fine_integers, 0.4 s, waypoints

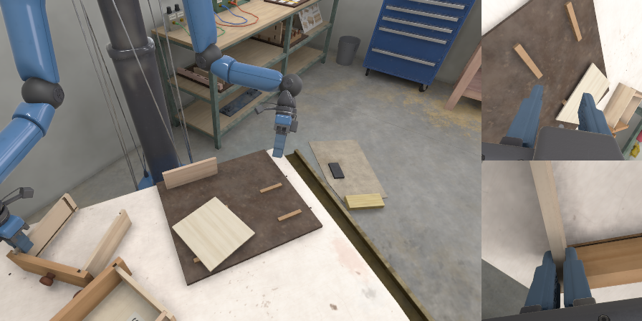R 455 -438 819, 0 0 -100, 62 78 0, 11. L 480 333 886, 50 -41 -76, 58 -49 65, 43. Base. Camera 1039 -53 1511, -65 29 -70, 41 91 0
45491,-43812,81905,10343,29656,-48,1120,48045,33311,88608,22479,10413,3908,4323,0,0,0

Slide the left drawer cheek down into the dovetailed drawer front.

45420,-43776,80807,10377,29763,9,22,48097,33272,88618,22488,10417,3904,4323,1,6,1
